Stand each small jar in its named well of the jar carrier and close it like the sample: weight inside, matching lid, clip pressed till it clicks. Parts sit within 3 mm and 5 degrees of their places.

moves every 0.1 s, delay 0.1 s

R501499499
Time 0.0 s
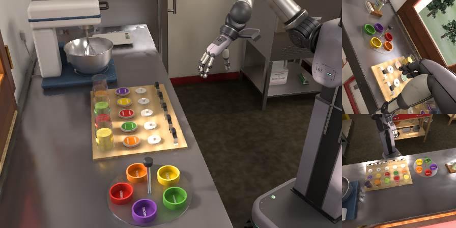C533 R539636526500600500416500445080t513490603i518589604m503590605r489590602e583580610

B503501500
B512502499
B524505498
B536507498
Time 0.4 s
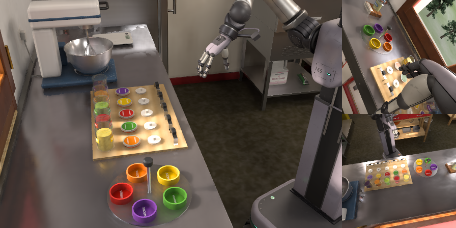C533 R537636525500600500416500445080t513490603i518589604m503590605r489590602e581580608

B546509498
B554511497
B559512497
B562513496
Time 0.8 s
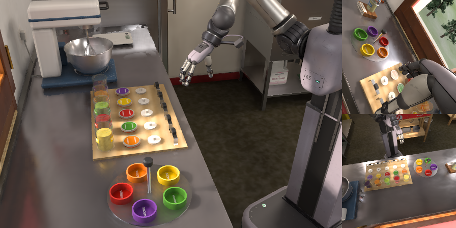C533 R520636510500600500416500446080t513490603i518589604m503590605r489590602e568580595

B563513496
B561512497
B557511497
B550510497
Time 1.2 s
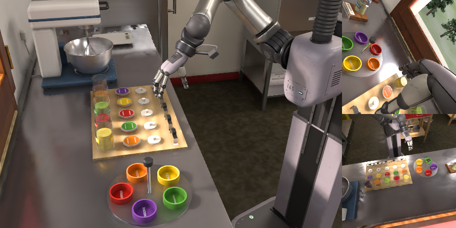C533 R500636492500600500415500447080t513490603i518589604m503590605r489590602e548580577

B542508498
R504498501 B531506498
B520504499
hold
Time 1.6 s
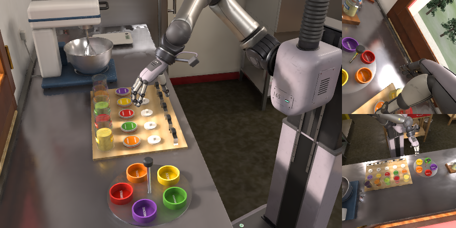C533 R487637481500600500415500448080t513490603i518589604m503590605r489590602e534580565

hold
hold
hold
hold
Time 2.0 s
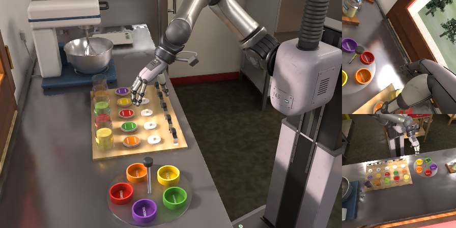C533 R487636482500600500415500448080t513490603i518589604m503590605r489590602e533580564

hold
hold
hold
hold
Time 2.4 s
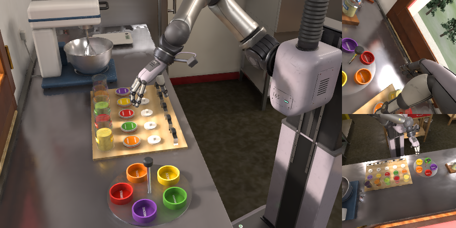C533 R487636481500600500415500448080t513490603i518589604m503590605r489590602e533580564

Rr500499500
Ri501500500m501500500r500483501
Ri502500500r501456489
Rm502500500r502447464
Rr502465456
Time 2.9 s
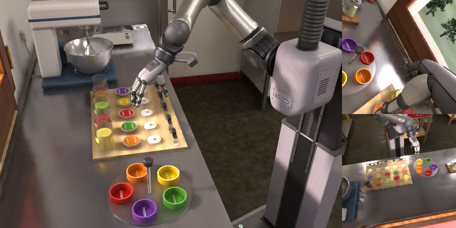C533 R487636481500600500415500448080t513490603i519589604m504590605r490569602e533580564

Rr501488466
hold
Rr500500495
R499501500500501500500t500504501i500495501m500496500
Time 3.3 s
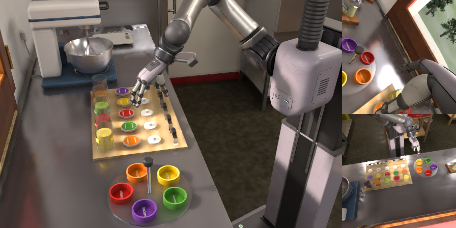C533 R487636481500600500415500448080t513489603i520589604m505590605r491534557e533580564

R486506506500504500500t500505501m500495500
R470513512500508500500m500495500
R454521519500510500500t500505501i500498500m500499500
R446527523500512500500t500501500i500499500m500499500
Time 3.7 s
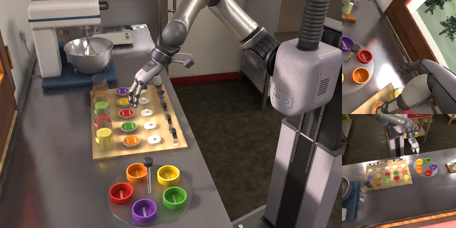C533 R483638483500600500413500451078t513494604i520584605m505585605r491534556e532581563

R443531524500512501500m500499500e481520493
R443533524500512501500e480523491
R446537523500512501500e479525488
R449540522500512501500e480526485
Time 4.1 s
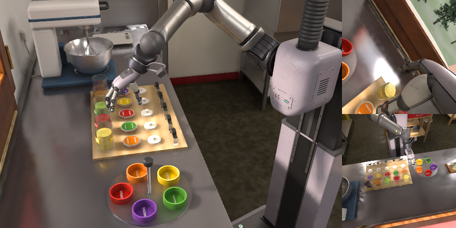C533 R464648490501600500407500463076t513495604i520583605m505584605r491534556e526587561

R457541519500513501500e482524483
R467539514500512501500
R481526508500508501500
R492513504
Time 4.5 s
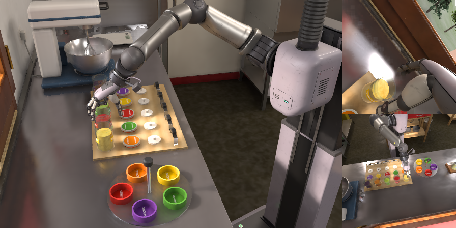C533 R448662497501600500403500477076t513495604i520583605m505584605r491534556e520595556

R498503501
R501500500
hold
hold
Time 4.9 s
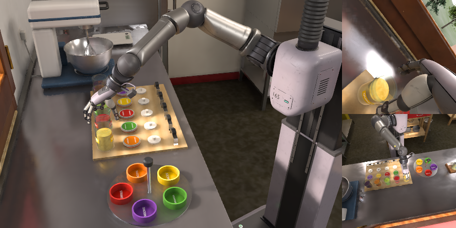C533 R446665498500600500402500480076t513495604i520583605m505584605r491534556e519597554

hold
hold
R503498499
hold
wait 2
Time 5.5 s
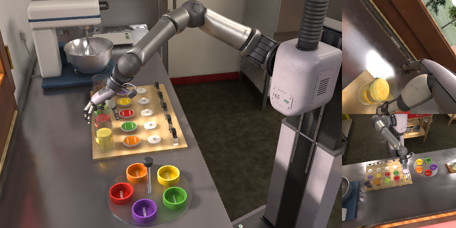C533 R446665498500600500402500480076t513495604i520583605m505584605r491534556e519597554

hold
Re498505504
Re495512510
Re493520515
Re491525516
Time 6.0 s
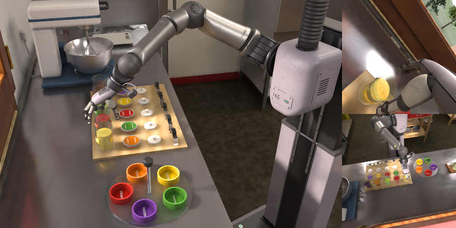C533 R446665498500600500402500480076t513495604i520583605m505584605r491534556e519598555

Re492527516
Re493527515
Re494527513
Re494527510
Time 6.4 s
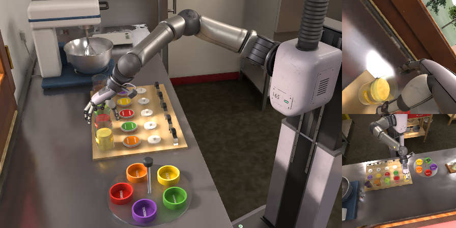C533 R446665498500600500402500480076t513495604i520583605m505584605r491534556e516606560

Re495528509
R501499500500501500500e496528507
R501499501e497523505
Re498514502
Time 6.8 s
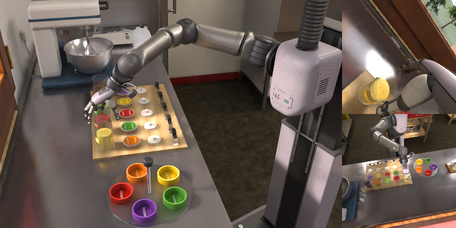C533 R446665498500600500402500480076t513495604i520583605m505584605r491534556e514616564

hold
hold
hold
R501500499
R500509498
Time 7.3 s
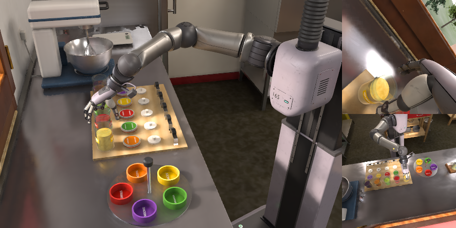C533 R446665498500600500402500481076t513495604i520583605m505584605r491534556e514619564

R500518498
R500525498
R500526499t500504500i500497500m500496500
R501521499t500508501r500500499
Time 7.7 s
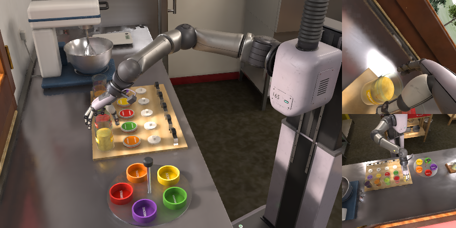C533 R446671497500600500402500481075t513495604i520583605m505584605r491534556e513621563

R501514499t500503500r500500499
R501507499r501500500
Rr500500501
hold
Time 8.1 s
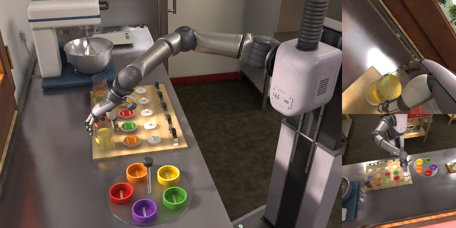C533 R445676497500600500402500481068t513499605i519580605m505580605r492534555e513622563

Rt500504500i500496500m500496500
Rt500512500i500488500m500488500
Rt500512500i500488500m500488500
Rt500503500i500499500m500499500r500500499
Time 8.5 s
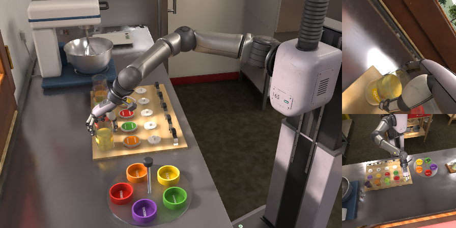C533 R445676497500600500402500481054t513506605i520572605m505573605r491534556e513623563

Rt500511500i500497500m500497499r500500498
Rt501522497i499492499m500492498r500500497
R502497500t501529495i499487499m500487497
R506487496i499487499r500500498
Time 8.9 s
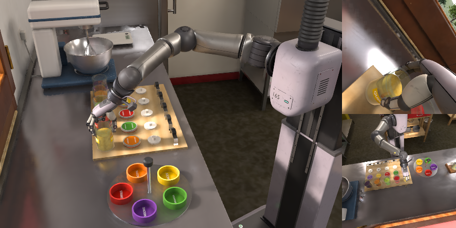C533 R446676497500600500402500481051t513509605i520572605m505572605r491534554e513623563

R514476491t502529494i499483498m500483497r500500498e501493502
R528471481r500500498e501491501
R541474473r500500498e501490499
R550482466r500500498e500491494
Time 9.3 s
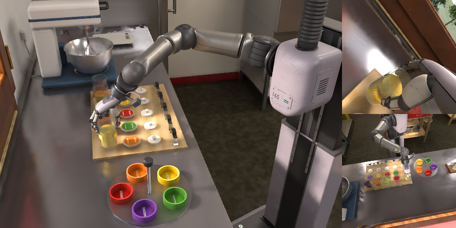C533 R451670494500600500402500481050t513509605i520571605m505572605r491534551e513621563

R553489463e499491489
R555494462r500501498e498493485
R555497462501499500500e497495480
R556499462
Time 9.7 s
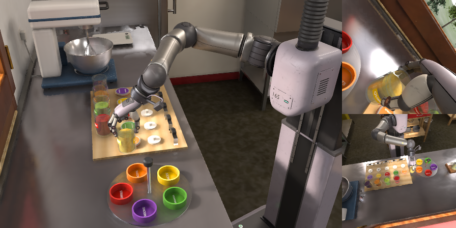C533 R468667482500600500402500481050t513509605i520571605m506572605r491534549e513618560

R556500463r500501498
R556501463
R554502464
R548505467e500499468
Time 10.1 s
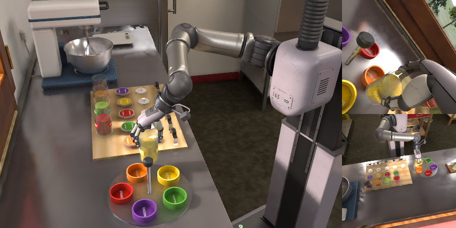C533 R487667470500600501402500480050t513509605i520571605m506572605r491536547e512616552

R540507473
R526505482
R514502491
hold
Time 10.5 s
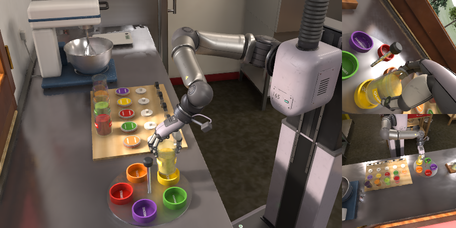C533 R499670461500600501402500480050t513509605i520571605m506572605r491536547e513616542

hold
hold
R502501500
R502505500
R502511500
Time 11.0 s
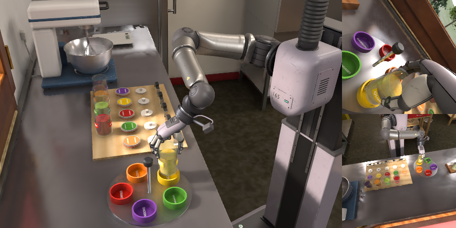C533 R499670461500600501402500480050t513509605i520571605m506572605r491536547e513616541

R501516500
R501518500t503530493r500501500
R501517500
R502511500
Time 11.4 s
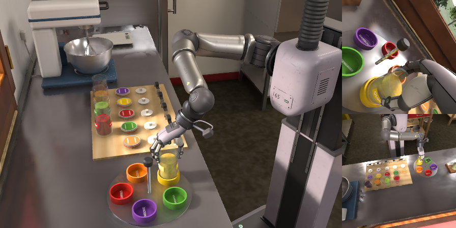C533 R499675461500600501402500480050t513509605i520571605m506572605r491536547e513618540

R502505500
hold
hold
R501500499t501515499i499492500m500492499
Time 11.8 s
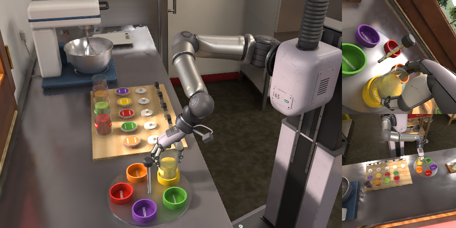C533 R499678461500600500402500480050t514509605i520571605m506572605r491537547e512619540

Rt499500500i500499500m500499500
Rt500499500i500501500m500501500
Rt500498500i500503500m500503500
Rt500497500i500504500m500504500
R501500500t500491500i500508500m500508500r500499502
Ri500506500r500499504
Rt499495500m500503500r500499504
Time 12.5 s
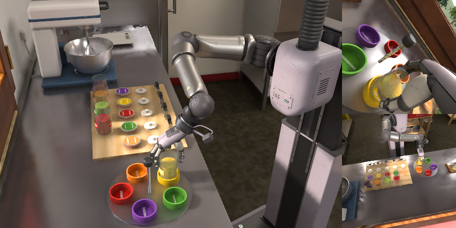C533 R499678461500600501402500480061t514503605i520577605m506577605r491536547e512619540

Rr500499505
Rr500499504
R501490500t500501500r500499504e500499503
R501474500e501492504
